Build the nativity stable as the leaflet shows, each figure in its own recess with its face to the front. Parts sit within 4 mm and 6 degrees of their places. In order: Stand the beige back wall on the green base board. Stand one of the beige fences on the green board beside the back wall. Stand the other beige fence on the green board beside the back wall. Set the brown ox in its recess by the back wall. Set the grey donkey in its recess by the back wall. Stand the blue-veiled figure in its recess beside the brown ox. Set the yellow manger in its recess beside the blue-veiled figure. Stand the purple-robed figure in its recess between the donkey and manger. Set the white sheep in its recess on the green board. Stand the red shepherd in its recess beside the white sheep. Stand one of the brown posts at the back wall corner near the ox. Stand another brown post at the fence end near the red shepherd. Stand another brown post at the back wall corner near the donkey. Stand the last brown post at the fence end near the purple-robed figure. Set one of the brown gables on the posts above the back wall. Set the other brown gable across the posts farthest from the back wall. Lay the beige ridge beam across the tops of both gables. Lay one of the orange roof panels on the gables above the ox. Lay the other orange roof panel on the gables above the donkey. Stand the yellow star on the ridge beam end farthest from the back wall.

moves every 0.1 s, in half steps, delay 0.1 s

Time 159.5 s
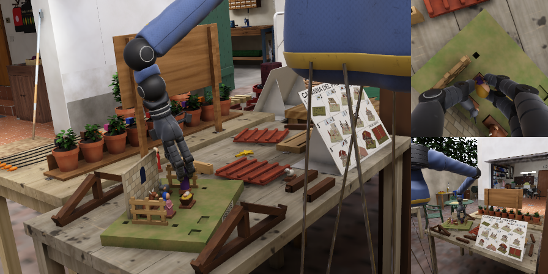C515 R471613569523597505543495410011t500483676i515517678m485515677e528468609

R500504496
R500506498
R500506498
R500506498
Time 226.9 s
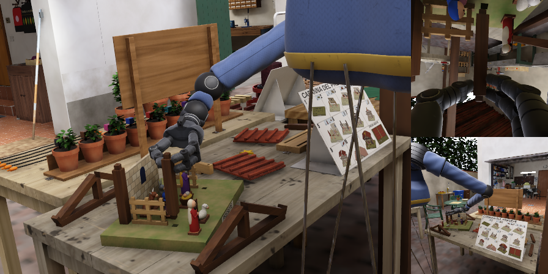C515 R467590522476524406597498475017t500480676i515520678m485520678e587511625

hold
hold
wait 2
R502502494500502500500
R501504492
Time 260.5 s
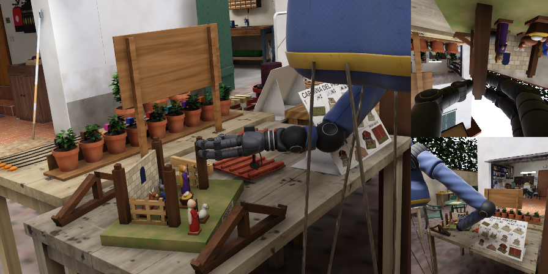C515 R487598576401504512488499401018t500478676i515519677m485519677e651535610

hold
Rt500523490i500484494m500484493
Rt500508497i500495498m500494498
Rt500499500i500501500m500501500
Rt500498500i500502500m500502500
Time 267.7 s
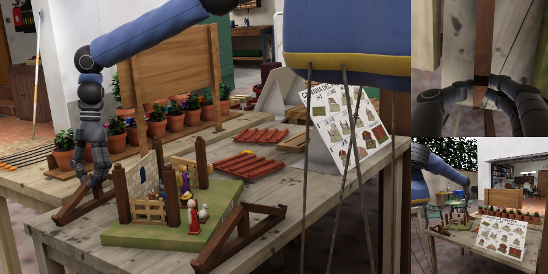C515 R399615576490597476586497450017t500480676i515520678m485520678e509490582

R502466496
R502468498
hold
hold
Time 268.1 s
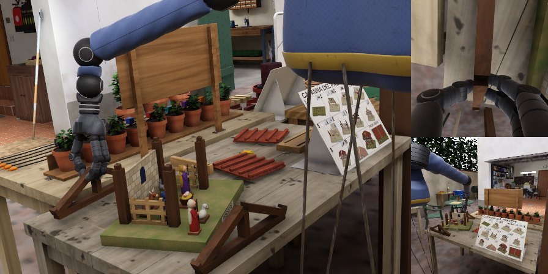C515 R399610576489597476586497450017t500480676i515520678m485520678e510486585

hold
hold
R511470491
R523440483500498500500
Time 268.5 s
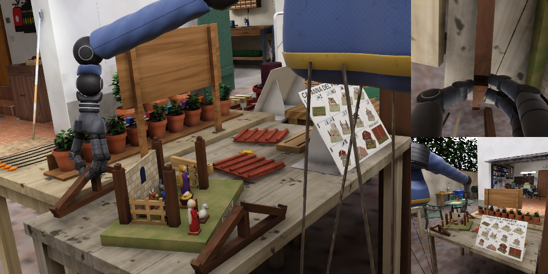C515 R399609576490597476586497450017t500480676i515520678m485520678e510486585

R541408475500494500500
R554394467500492498500
R564386460500490498500
R569388454500486498500
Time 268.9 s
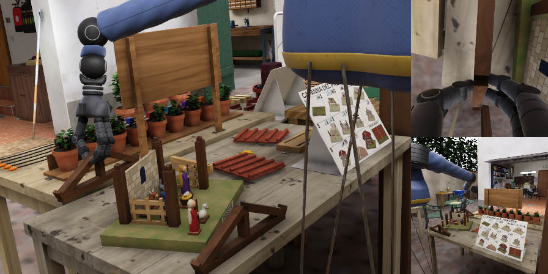C515 R407594572490597477588498452017t500480676i515520678m485520678e520478599

R579394449500482496500e541442549
R585402445498482496500e539426546
R581410445498484496500e530418536
R575418449498484496500e528432528
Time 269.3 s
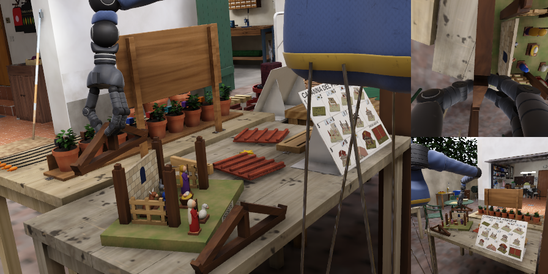C515 R423572562493597477592498462017t500480676i515520678m485520678e531464612

R569448456498486496500e525468522
R564480460498490496500e525494518
R540510471498494496500
R519526485
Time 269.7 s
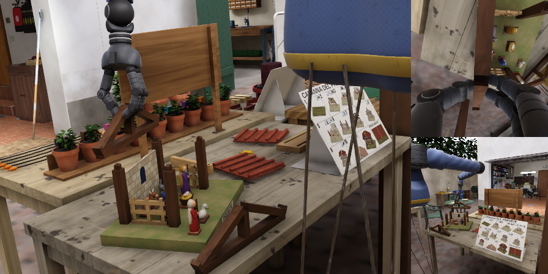C515 R438561553495597476595497470017t500480676i515520678m485520678e538455618

R506520494
R500506496500498498500
hold
hold
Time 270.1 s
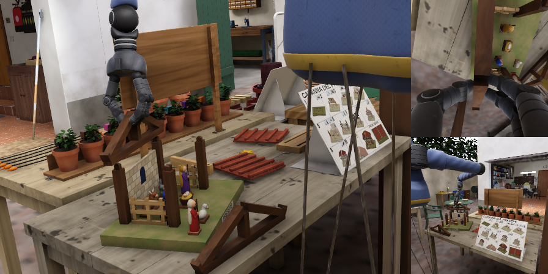C515 R440565552497597475596496472017t500480676i515520678m485520678e538458618

R502498500502500500500
R502502502
R500506502
R500506498
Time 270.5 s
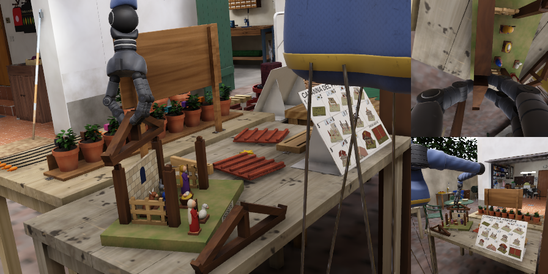C515 R441566552497597475596496472017t500480676i515520678m485520678e538458618

R500504496
R500504496
R500506498502500500500
R502508498
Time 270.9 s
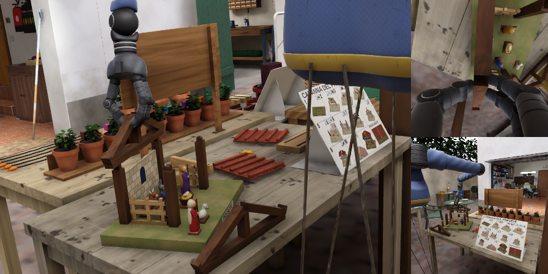C515 R440568552497597475596495472017t500480676i515520678m485520678e538459618

R502508496
R500508496
R500506496
R500506498
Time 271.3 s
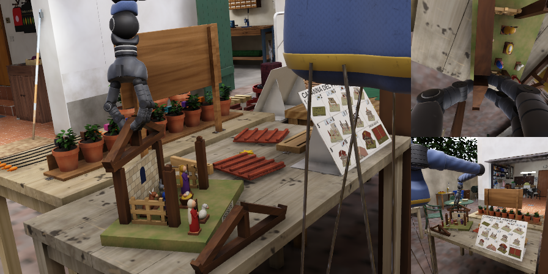C515 R440570552497597476596496472017t500480676i515520678m485520678e538460618

hold
hold
R502498496
hold
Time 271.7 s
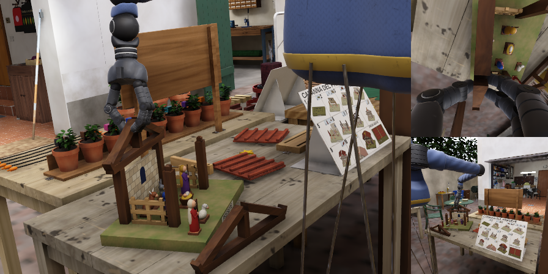C515 R440571552497597476596496472017t500480676i515520678m485520678e538461617

R500500496t500523490i500481493m500481493
Rt500508497i500493498m500493498
Rt500499500i500501500m500501500
Rt500498500i500502500m500502500
Rt500497500i500503500m500503500
Rt500497500i500504500m500504500
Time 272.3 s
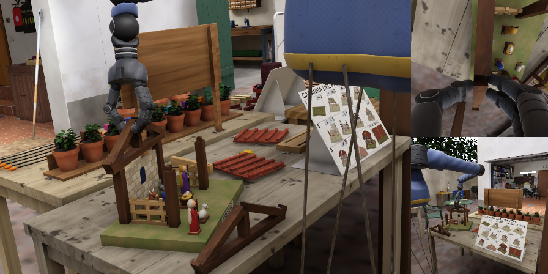C515 R440571552497597476596496472022t500477676i515522678m485522678e537461617

Rt500492500i500507500m500507500
Rt500494500
hold
hold
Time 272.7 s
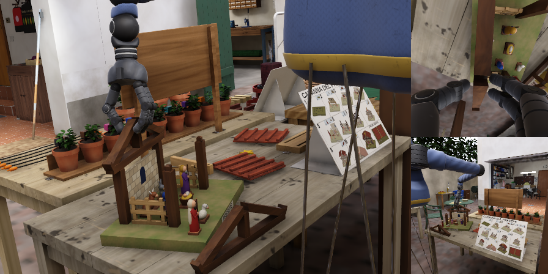C515 R440571552497597476596496472036t500470677i515528678m485528678e537461617

R500492498
R502474498
R506452494
R519436483502502498500e506452506
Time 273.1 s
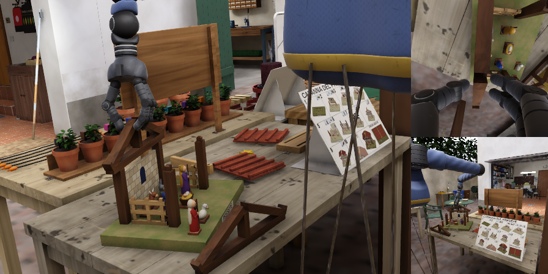C515 R441568552497597476596496472037t500470676i515529678m485529678e538460618

R536434472504504496500
R563448454508508494500
R584474441511510491500
R594510434515514487500e477424481
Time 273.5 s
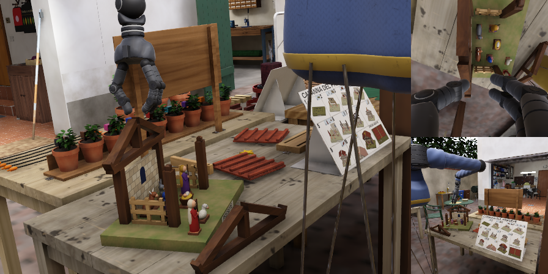C515 R453556544499598482594494467037t500470676i515529678m485529678e540450620

R596540432519518485500e454424465
R598552430521520485500e443450454
R602558427519518485500e447494459
R602558431519518487500e447520459
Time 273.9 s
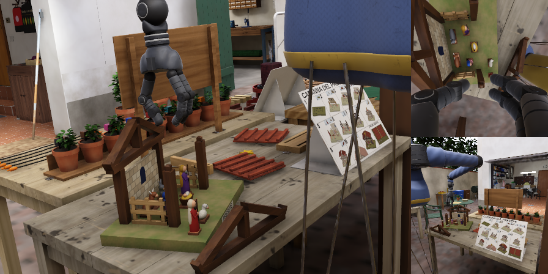C515 R474567530507600495588492453037t500470676i515529678m485529678e530439612

R600560434519518489500e436516446
R596568434519518489500e421508425
R588574438521516489500e419528419
R584578441519516491500e431560428
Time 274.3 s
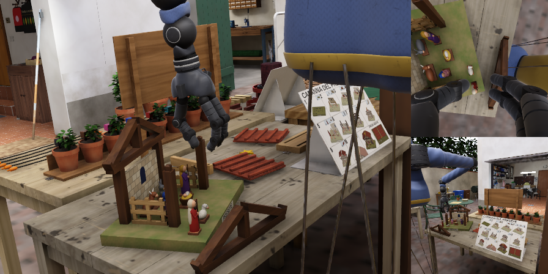C515 R492579519513599507581493442037t500470676i515529678m485529678e519441602

R583576443516514493500
R575570449514510495500
R563562458510506495500
R542550469506504498500
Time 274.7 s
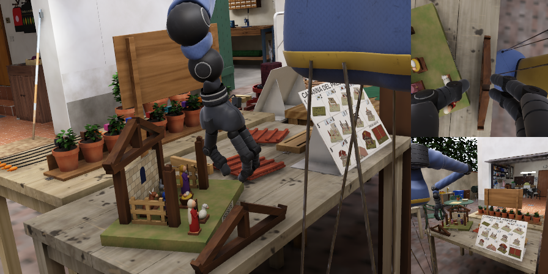C515 R510596508519597517575497434037t500470676i515529678m485529678e505459585

R527542482
R511524491502502500500
R504508496
hold
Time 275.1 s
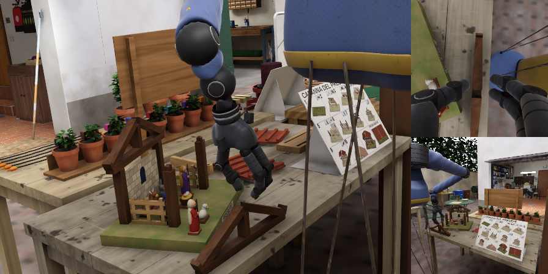C515 R513602506519596518574498433037t500470676i515529678m485529678e503465582

hold
R500516500
R500536502502500500500
R502548502e499534492
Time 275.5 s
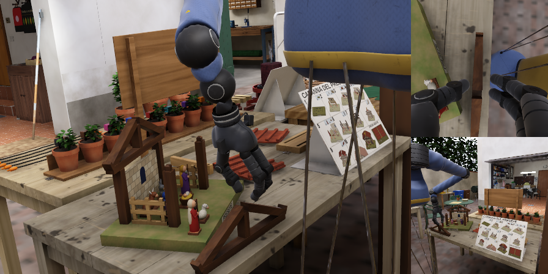C515 R513606506520596518574498433037t500470676i515529678m485529678e503468582

R500548500e500528494
R500538498500500502500e504528498
R500528498e504522498
R502516498e504514502
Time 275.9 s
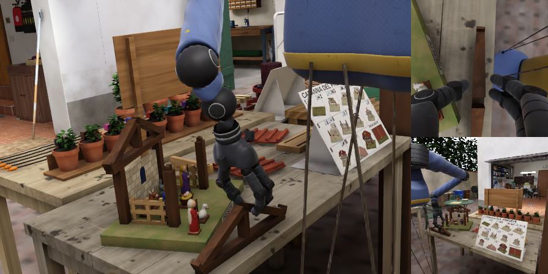C515 R513614507519596519574498433037t500470676i515529678m485529678e503473580

hold
hold
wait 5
R500498498t500505500i500495500m500494500
hold
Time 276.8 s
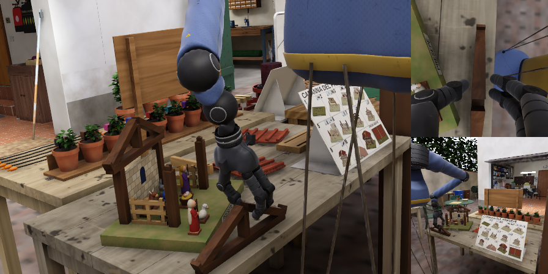C515 R513615507519596519574498433037t500470676i515529678m485529678e503474580

Rt500505500i500495500m500494500
Rt500505500i500495500m500494500
R500498498t500505500i500495500m500494500
Rt500505500i500495500m500494500
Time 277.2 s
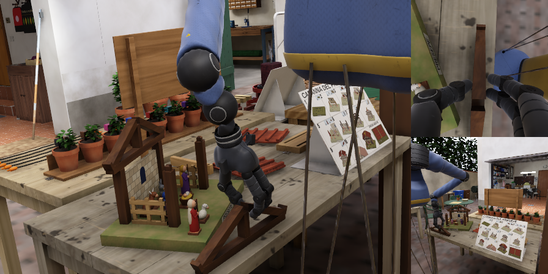C515 R513615507519596519574498433023t500477677i515523678m485521678e503474580

Rt500499500i500495500m500499500
Rt500506498i500496499m500494498
Rt500519492i500488495m500486494
Rt500530486i500480491m500478490
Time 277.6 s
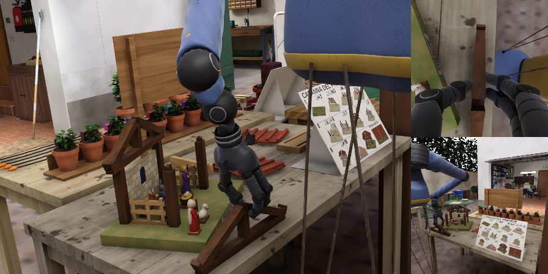C515 R513615507519596519574498433020t500477677i515520678m485520679e503474580

R500492498t500531484i500477490m500475489
R500482498
R500472498t500530485
R500466498i500477490
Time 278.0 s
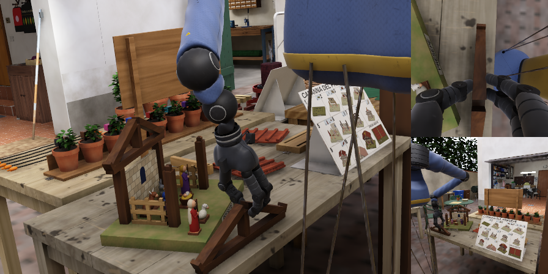C515 R513614507519596519574498433017t500479676i515519678m485519678e503473580

R500470496
hold
R500494498
hold
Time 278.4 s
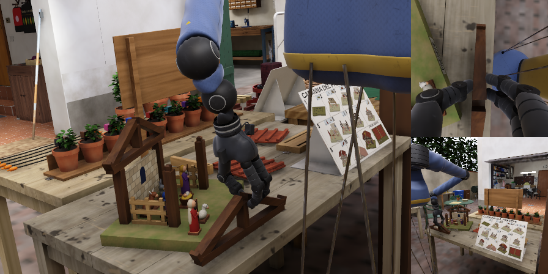C515 R513609507519596519574498433017t500479676i515519678m485519678e503470581

hold
R494474506500498500500
R485446519500496500500
R470422536500492500500
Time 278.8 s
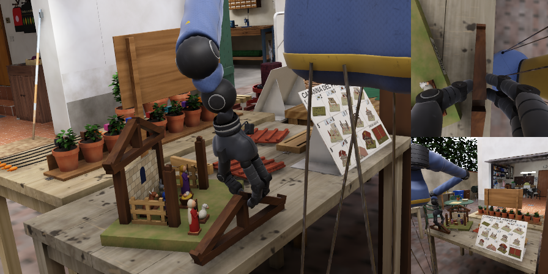C515 R512606508519596519575498434017t500479676i515519678m485519678e504465583

R461412549500490500500
R456402557498486500500
R452400563498482500500e537394548
R446408572498478500500e538398538
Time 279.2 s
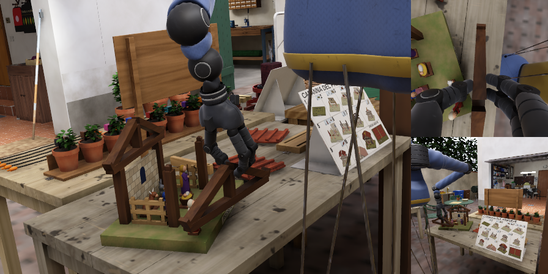C515 R505590517517596520579498439017t500479676i515519678m485519678e507451590

R441418576500476500500e540410536
R437422580500476498500e544418535
R437420580500478500500e546420533
R441428576500478500500e544430529
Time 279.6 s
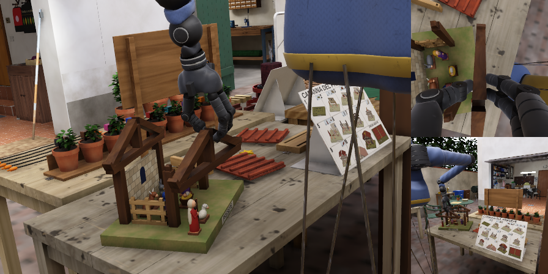C515 R493572534515597521588497453017t500479676i515519678m485519678e516431597

R444442572500480500500e535438518
R450470563500484500500e520440501
R457494553502488500500e505456492
R472514530e496490492
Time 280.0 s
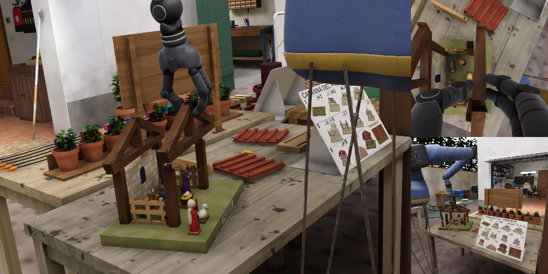C515 R482561550512597523594496466017t500479676i515519678m485519678e523416601

R487524511500498502500e496514500
R498518502e498514502
Re502510506
hold
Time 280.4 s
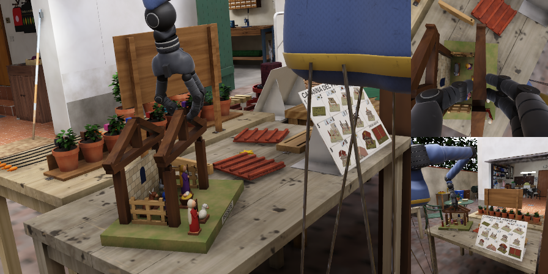C515 R478565554512597523595496469017t500479676i515519678m485519678e522416599

hold
hold
hold
hold
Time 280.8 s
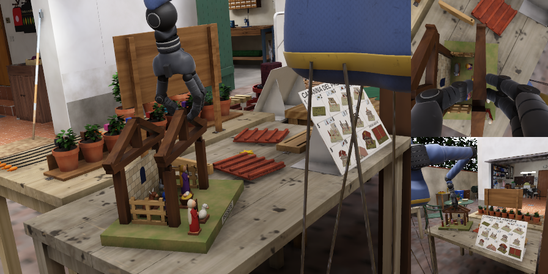C515 R478565554511597523595497469017t500479676i515519678m485519678e522416600

R500496494
hold
hold
hold
R498498498
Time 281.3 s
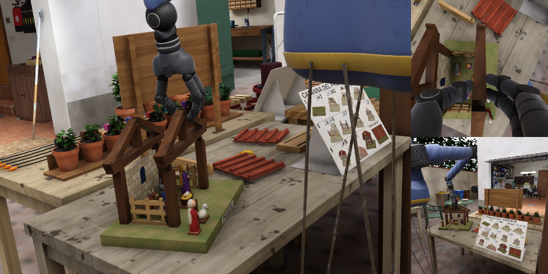C515 R478565554511597523595497469017t500479676i515519678m485519678e522416600

R498498500
R500500500
R500500500
R500502498
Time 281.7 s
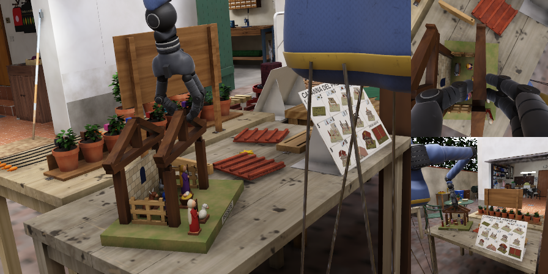C515 R478566554511597523595496469017t500479676i515519678m485519678e522416600

R500502498
R500504496
R500504496
R500506496
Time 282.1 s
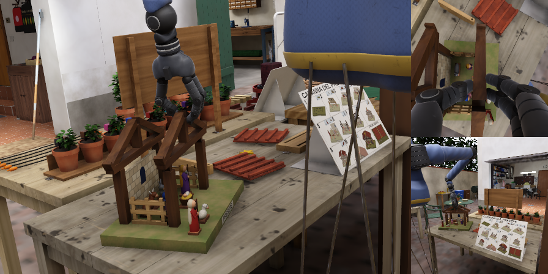C515 R477567554511597523595497469017t500479676i515519678m485519678e522417600

R500506498
R502508498
R502508496
R500508496
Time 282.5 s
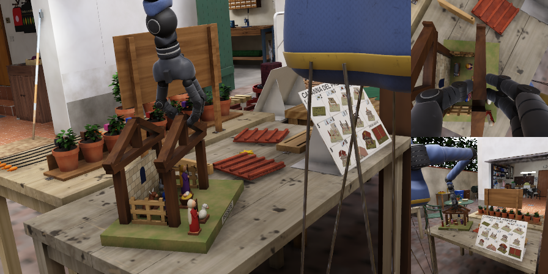C515 R478569555511597523595497469017t500479676i515519678m485519678e521419600

R500506496
hold
hold
R500500498t500522490i500482492m500481492
Rt500508497i500494498m500493498
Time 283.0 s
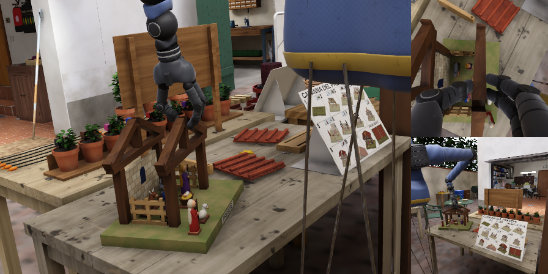C515 R478571554511597523595497469017t500479676i515519678m485519678e521420600

Rt500499500i500501500m500501500
Rt500498500i500502500m500502500
Rt500497500i500503500m500503500
Rt500496500i500504500m500504500
hold
Rt500499500m500503500
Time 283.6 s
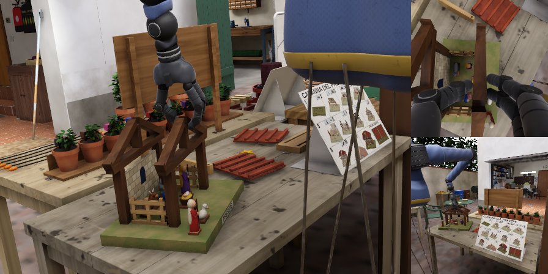C515 R477571555511597523595497469025t500475676i515523678m485523678e521421600

R500492496t500499500i500502500
R500472498
R500452502
R499438518500494500500
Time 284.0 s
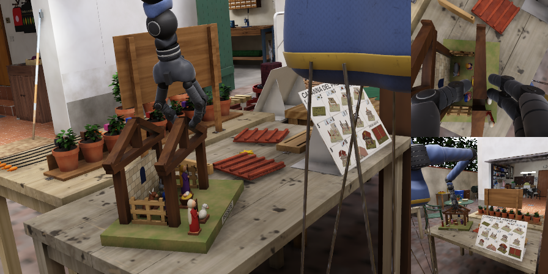C515 R477567555511597523595497469030t500473676i515526678m485526678e522417601

R497436540498488498500e541448519
R497452572494480496500e556456533
R494478595492472497500
R494514603490464495500
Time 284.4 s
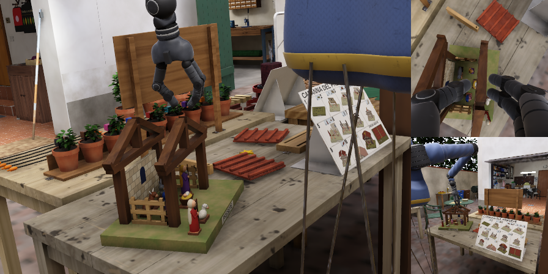C515 R477557563510597522597495477030t500473676i515526678m485526678e530409604

R494542599488458495500
R492560597488456497500
R492566599490456499500e552570557
R494568601490458499500e556590561
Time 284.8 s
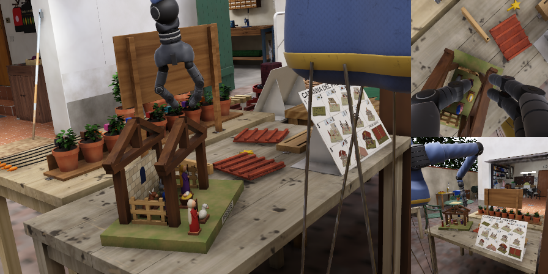C515 R476565585509598516599490506030t500473676i515526678m485526678e541412614

R497568604490460501500e562592558
R496570602492458501500e553590547
R498576596492458501500e544592537
R496584588492458503500e532586526
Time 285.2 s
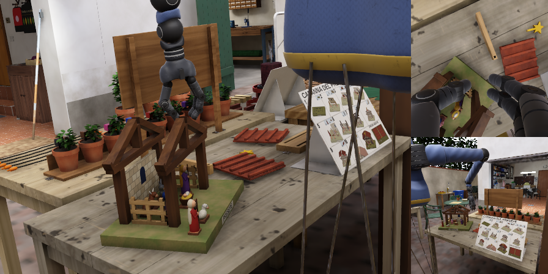C515 R475580607507599510592490537031t500473676i515526678m485526678e552430626

R495590582492460503500e527598520
R495592580494466502500
R497592580496472502500
R495582572498478504500e502578498
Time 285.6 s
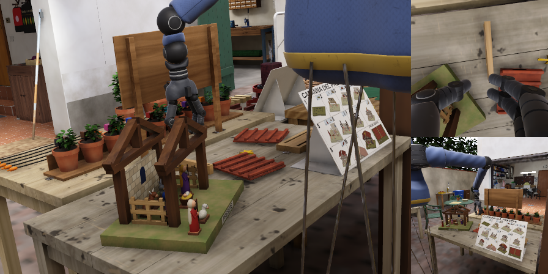C515 R474601628505600503577494564031t500473676i515526678m485526678e557451629

R496570558498482504500e504582498
R498556536500490502500e502568494
R499544518502494502500e489546491
R498524504502498502500e490526493
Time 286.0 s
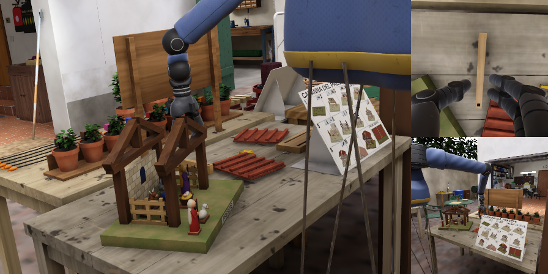C515 R473616639503600501569497572031t500473676i515526678m485526678e557464629

Re494514496
hold
hold
R502516496
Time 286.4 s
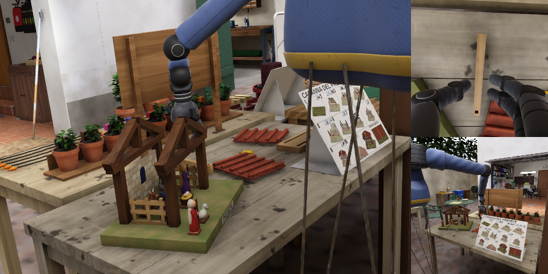C515 R473618640503600502569497572031t500473676i515526678m485526678e557465628

R502534496
R502546496
R500542498
R502534498
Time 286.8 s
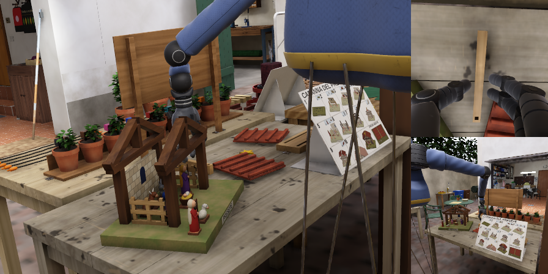C515 R473624640503600502569497572031t500473676i515526678m485526678e556469627

R500524496
R500512496
hold
hold
